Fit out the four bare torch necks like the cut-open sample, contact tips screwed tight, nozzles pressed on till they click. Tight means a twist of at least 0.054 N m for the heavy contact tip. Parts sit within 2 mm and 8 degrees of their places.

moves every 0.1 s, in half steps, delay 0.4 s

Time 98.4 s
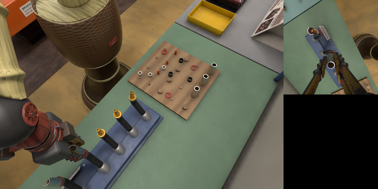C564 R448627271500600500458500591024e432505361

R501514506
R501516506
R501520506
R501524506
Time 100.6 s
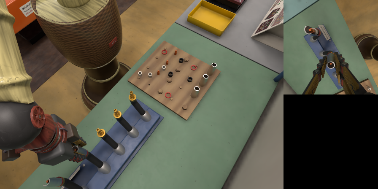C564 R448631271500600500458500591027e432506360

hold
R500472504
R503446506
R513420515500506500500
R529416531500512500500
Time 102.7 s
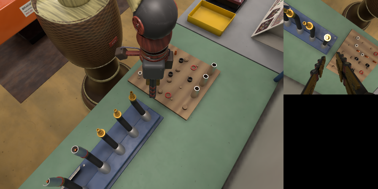C564 R506632324499600500509500600035e458496388

R516586517
R503558506500504496500
R498528500
R496506500
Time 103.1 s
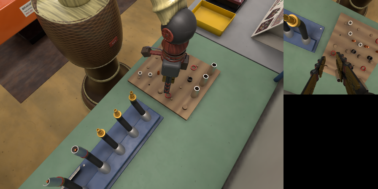C564 R517650334499600500522501598035e468504386

hold
hold
hold
hold
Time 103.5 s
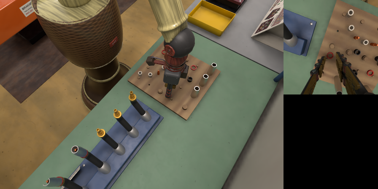C564 R520664336500600500526500597035e473512382

R498498500
R498498498
hold
hold
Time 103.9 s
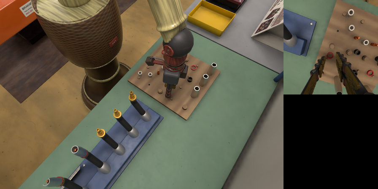C564 R520664336500600500526500597035e473512382

hold
R498514500
R498532500
R498536500
R498526500
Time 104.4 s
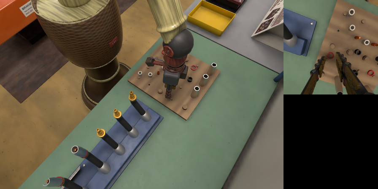C564 R520664336500600500526500597035e473512382

R496512502
hold
R498498502
R498498502500500500486
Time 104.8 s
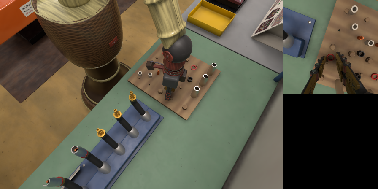C564 R520669336500600500526500597035e475516380

hold
hold
hold
hold
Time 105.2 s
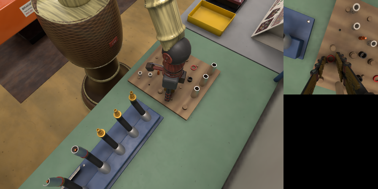C564 R519671336500600500526500597035e476517379

hold
hold
hold
R500498500500500500494
hold
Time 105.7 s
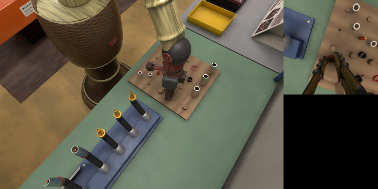C564 R519671336500600500526500597025e476517379

hold
hold
R498476500500492500500
R498452500500486500500
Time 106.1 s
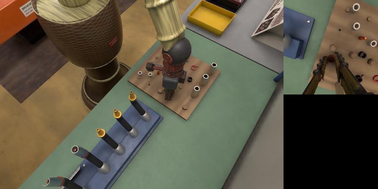C564 R520671336500600500526500597025e476517379

R494420497500482500500
R485402493500480500500
R476388482500476500500
R467386473500474502500
R454394462502474502500
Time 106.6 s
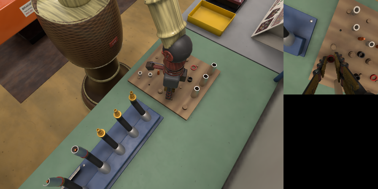C564 R520667335500600500521500598025e474514381

R441404451502474502500
R430416442500472502500
R421426435500472502500
R415442432500472502500
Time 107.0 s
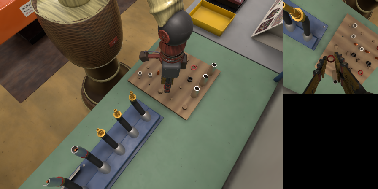C564 R514642331501600499502501600025e462498388

R411454428500472502500
R409466426498474502500
R406474425498476500500
R404486425498476500500
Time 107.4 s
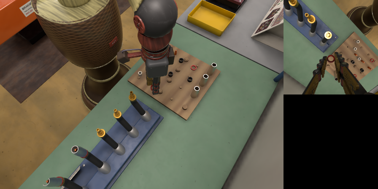C564 R501628321501600500484500599025e453493388

R404496425500476502500
R411510430500480502500
R422518437498484502500
R444524457496490502500
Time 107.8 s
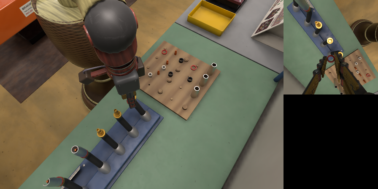C564 R483620305501600500465500594025e444492383

R468522477
R485514493
hold
R500496504500500500500
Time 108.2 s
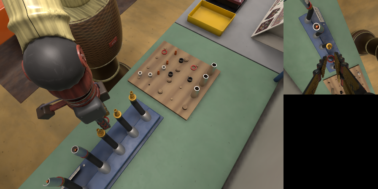C564 R464622290501600501452499588025e438496374

R500496504
R500500502
R498516502
R498532504
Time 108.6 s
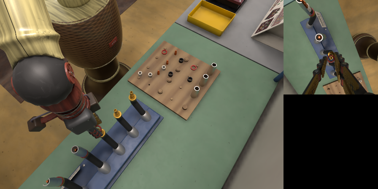C564 R460626286500600500450500587025e437498371

R501540506
R500538504
R500530504
R498518502
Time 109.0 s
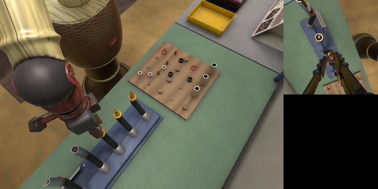C564 R460628286500600500450500587025e437500369

R498506504
R500502504
hold
hold
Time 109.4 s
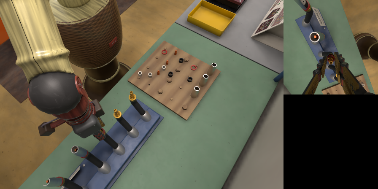C564 R460636286500600501450499587025e438503367

R500500504500500500515
R498500504500500500511
hold
hold
